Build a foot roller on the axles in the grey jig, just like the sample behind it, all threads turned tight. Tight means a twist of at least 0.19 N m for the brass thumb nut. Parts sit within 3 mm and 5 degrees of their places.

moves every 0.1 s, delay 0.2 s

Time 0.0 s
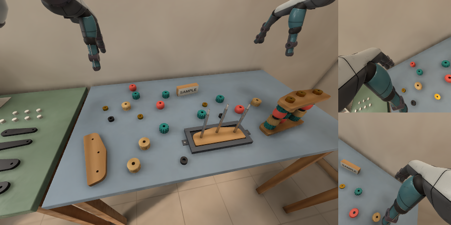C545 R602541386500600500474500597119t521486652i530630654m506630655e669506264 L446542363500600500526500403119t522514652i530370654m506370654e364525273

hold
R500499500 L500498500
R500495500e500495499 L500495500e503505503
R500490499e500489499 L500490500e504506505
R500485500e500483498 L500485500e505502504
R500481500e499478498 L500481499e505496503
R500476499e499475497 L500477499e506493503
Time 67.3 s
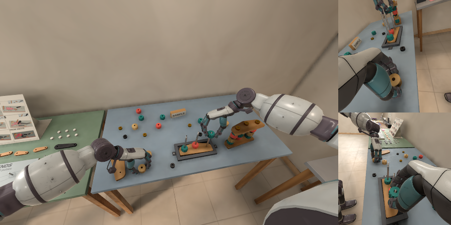C545 R562649361486590459406501534032t522531653i534582654m509585654e657583286 L467679329513597481419500442038t521471653i534413655m509412654e359604247

R500535500t501515496i499493498m500491497 Lt501484496i499507498m500507498
R500535500t501516496 L500498500t503474492i498511496m500511496
R500530500t501519495i498492498m500489496e493512500 L501486501t503472492i498513497m500512496
R500523500t501515497i499493499m500492498e495508501 L503471502t503472491i498514496m500514495
R501512501t500505499i500498499m500497499 L510456505t502473492
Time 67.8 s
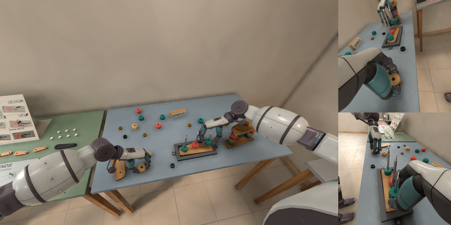C545 R562668361486590459406501534032t522531653i534582654m509585654e652593286 L467679329513597481419500442031t522467652i534416654m509415654e359603247

R500506499t500499500i501500500m500501500 L519448507499499500500t502474492e500486519
R500500500i500501500 L525440512t501478494i498512497m499511496e503484527
Rt500499500i500501500m500501500 L529440513e507486532
Ri500502500m500501500 L534446515500499500500t501481495i499510498m499510497e514491537
R501498502t500497500i500503500m500503500 L540450519t501487497i499507498m500507498e521493543
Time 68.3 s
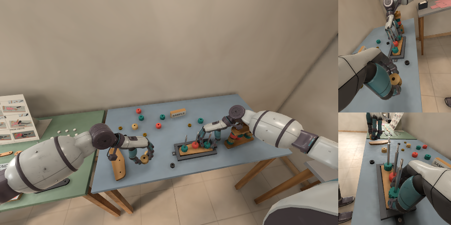C545 R562675362486590460406500534035t521529653i534583654m509586654e651595286 L474655333513597482419500441031t522467653i534417654m509416654e359597255

R503491508t500493500i500508500m500508500 L548461522500499500500e530497549
R505482516 L555473526499498500500t501487497m500506498e538501551
R509479528500501500500t500496500i499506500m500504500 L559486528t501486497i499507499m500507498e545505549
R511481538501504500500 L561494528500498499500t501485497e548506545
R509488547503512499500 L558500526501498500500t501482495i499509498m500509497
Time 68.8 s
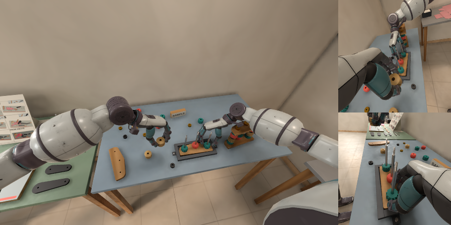C545 R563671365486590460406501534047t521524653i534590654m509593654e651594288 L497632343513597481420499439031t521468653i534416654m508415654e372594278

R506494553505521497500 L553502524t501481495i499510497
R503497557507528496500 L537507517501499499500t501480495i499512497m500511497
R499499558508531495500 L520514509501499499500t501481495i498511498
R497501557507532494500 L507512503i498510498m500510497
R496500554507530493500 Lt501484496i498508498m500509497
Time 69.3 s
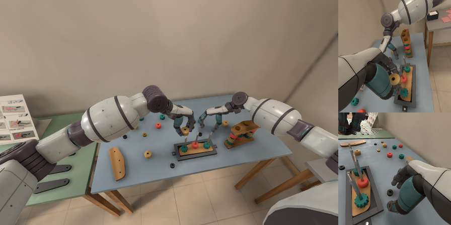C545 R567666390479593469419501559050t521523653i533593654m509594654e646595294 L525632355514597481422499438031t521467653i534417654m508415654e396597297

R497500543506524494500 Lt501487497i499507498m500507498
R498501531505517496500e493500509 Lt500490498i499506498m500506498
R500501516503510498500
R500499506502504499500 Li499505499m500505498
hold
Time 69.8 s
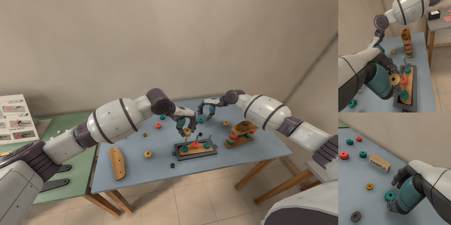C545 R566666416479597487454502589050t521523653i533593654m509594654e641596300 L527635356514597482422500437031t521468653i534417655m508416654e398599298

hold
R497516498 L499503500
R495531496 L499506499
R493536495 L500508499
R494526498 L500506500
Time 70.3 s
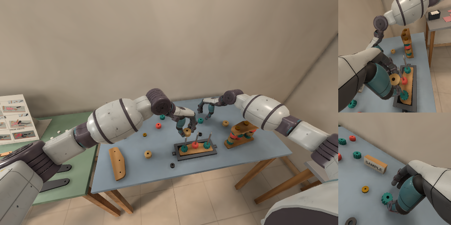C545 R565668418479597490458500591050t521523653i533593654m509594654e640597301 L527635356514597482422500437032t521468653i534417655m508416654e398599298

R497514499 L500506500
R499506498 L500507500
L500505500
R500500500
hold
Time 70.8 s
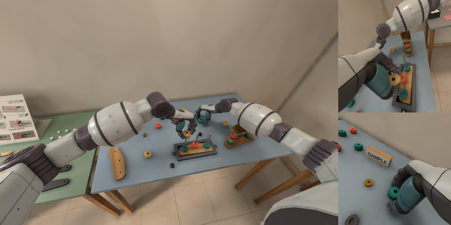C545 R563680416479597490458500591050t521523653i533593654m509594654e637603300 L527639356514597482422500437032t521468653i534417655m508416654e398601296

hold
Rt500503500i500499500m500499500 L500514500
Rt500506500i500496500m500495500 L500529500
Ri500492500m500492500 L500537499t501488497i499506498m500506498e502514492
Rt500504500i500491500m500490500 L500536500e502512492
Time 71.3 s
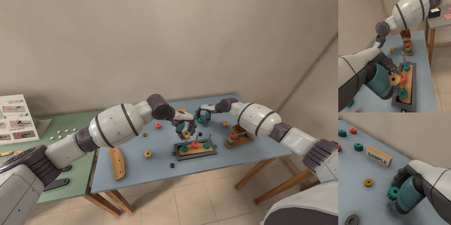C545 R563680416479597490458500591048t521524653i533592654m509593654e637603300 L527643356514597482422500437032t521468653i534417655m508416654e398602296

Rt500504500i500496500m500496500 L499536501t501486497i499507498m500507498
Ri500496500m500496500 L500536500i499507499
Rt501509498i500497499m500497499 L500532499
R500498500t502520495i499491498m499491497 L500524499t501489498i499505499m500506499
R500486500t503529491i499487496m499487495 L500513500t500497499i500502499m500502499
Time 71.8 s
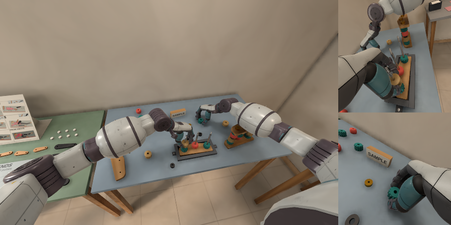C545 R563680416479597490458500591035t521529653i533584654m509584654e637603300 L527663356514597482422500437031t521468653i534417655m508416654e400609291

R499470499t502527492 Lt500501500i500500499m500500499
R499451497t502528492i498485496m499485495 L500500500i500499500m500499500
R498439493500499500500t502527492 Lm500499500
R497431492m500486495e519468501 Lt500501500i500498500m500498500
R496431490499498500500t501525493i498487497m500488496 L499498501t500503500i500497500m500497500
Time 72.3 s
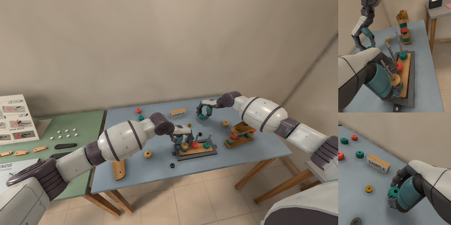C545 R563665415479597490458500591031t522532653i534583654m508583654e641598300 L527667356514597482422500437035t521470653i534415654m508414654e401612289

R494436481499497500500t501524494i499488497 L495490506t500507500i500492500m500492500
R490445470499496500500t501522494i499489497m500489496 L488482514t500507500
R484463454499494501500t501521494m500490496 L479478523500499500500i499495500m500496500
R480483441499493501500t501519495i498490498m500491497 L470480530500498500500t500502500e487481507
R478497435499492500500t500518496i498491498 L459487532500496500500
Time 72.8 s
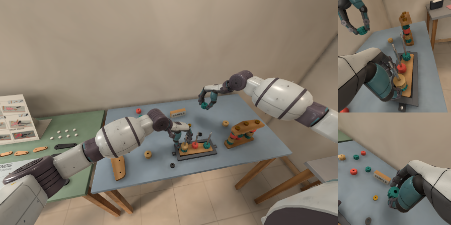C545 R559632405480598490453500588032t522531653i534583654m509583654e651582297 L524662360514597482422500437049t521476653i534408655m509407654e400610290

R477502434499491500500 L450491531500493500500
R478504436499491501500 L443495529500491500500
R479505441499492501500t501518496m500492497 L441496528500490500500
R485510457499495501500t501517496i499492498 L440497528500490500500e477489488
R492516475498497501500 L441499528500490500500e479489489
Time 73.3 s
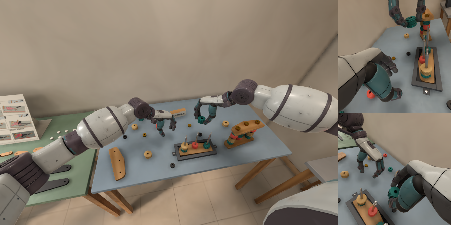C545 R548631371482598487441500581032t521531653i533583654m509583654e661570286 L499657376517597483430500429050t521477653i533407655m509407654e390603289

R497512491 L441499529501490501500e481490490
R499506498499499500500 L441500528500490501500e484492491
L440499528500490500500e486492492
L441501527500490500500e489493494
L445511525501490501500e494498495
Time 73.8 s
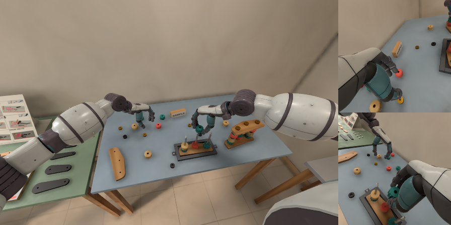C545 R544635361482597486438500578032t521531653i534583654m509583654e663568283 L467656392519597487444500417050t521477653i533407655m509407654e379598283

L452520523501491501500e499502497
L464524517500493501500
L477522511500496500500
L490514505
L498505501501499501500
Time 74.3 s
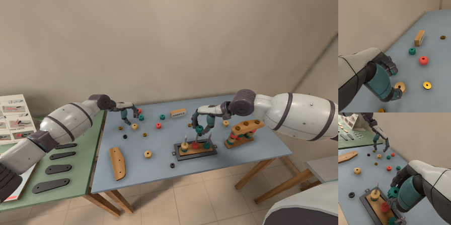C545 R544635361482597485438500578032t521531653i534583654m509583654e663568283 L443664404521597489458499409050t521477653i533407655m509407654e377597282

hold
hold
hold
hold
R499502500 L503515499
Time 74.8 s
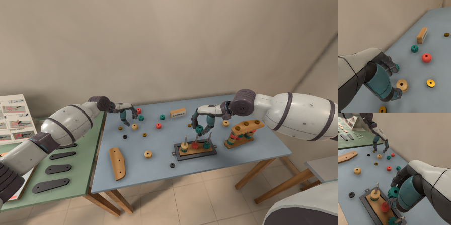C545 R544635362482597485438500578032t521531653i534583654m509583654e663568283 L441666405521597490459500409050t521477653i533407655m509407654e378598282

R499504500 L506529497
R499507500 L508535496
R500506501 L506527498
R500507500 L503514499
R500507500 L501506499
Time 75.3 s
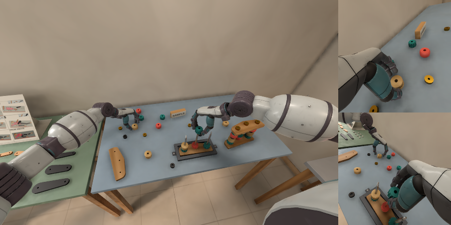C545 R544637361482597485438500578032t521531653i534583654m509583654e663569283 L443677403521597490459500409050t521477653i533407655m509407654e381603281

R500505500
hold
hold
hold
R500514500 Lt500498500i500502500m501501500
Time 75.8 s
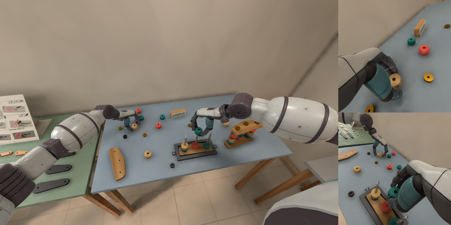C545 R544640362482597485437500578032t521531653i534583654m509583654e662571284 L444680403521597490459500409050t521477653i533407655m509407654e383604281

R500529500 Lt500494500i500505500m501505500
R500537499e496514500 Lt500491500i500508500m500508500
R500536500 Lt500496500i500505500m500510500
R500536500 Lt500497500i500505500m500504500
R500536499 Lt500501500i500504500m500500501
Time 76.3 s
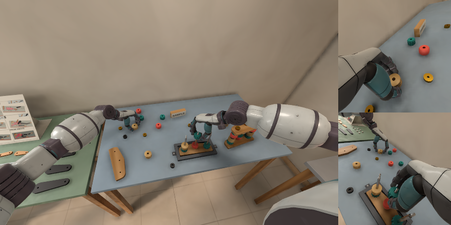C545 R544651361482597485438501578032t521531653i534583654m509584654e661575283 L444680403521597490459500409038t521471653i533413655m509413654e383605281

R500530500 Lt501492498i500504499m500502499
R500524500t501513497i499494498m500494498 L500498500t501485497i499505499m499506498
R500514500t500504499i500498499m500498499 L500487500t501487498e494492501
Rt500499500i500501500m500501500 L502472499t501486497i499507498m500506498e490486501
L508455497500501500500t502484496i499509497m500508497e487482501
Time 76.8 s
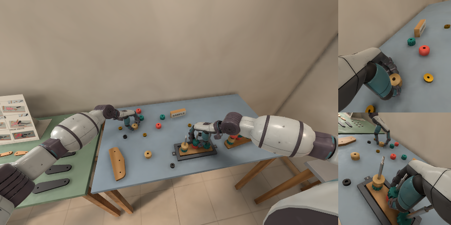C545 R544667361482597485437501578033t521531653i534583654m509584654e658584283 L444679403521597490459500409032t521468653i533416655m509416654e382604281

Ri500501500m500501500 L515446494499502500500e487480502
Rt500499500i500501500m500501500 L519441493499503500500t502483496e488479504
R500497500t500497500i500503500m500503500 L522438493t502481495i499510498m500509497e490477506
R500485500t500493500i500508500m500508500 L524439492500503499500t502478493i499511497m500510496e492477507
R500469500 L528440491500504499500t502477493i499512497m500511496
